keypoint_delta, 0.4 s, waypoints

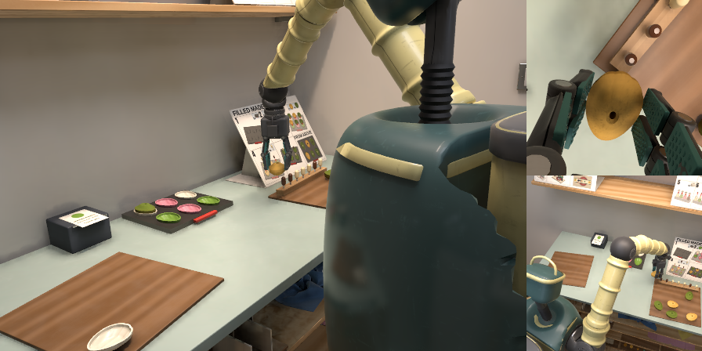R 26 389 1407, 1 100 0, 98 -1 -22, 51. Base. Camera 514, -1 29 96, 100 5 0

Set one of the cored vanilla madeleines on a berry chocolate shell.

R365499481502500471494501528 B500500500
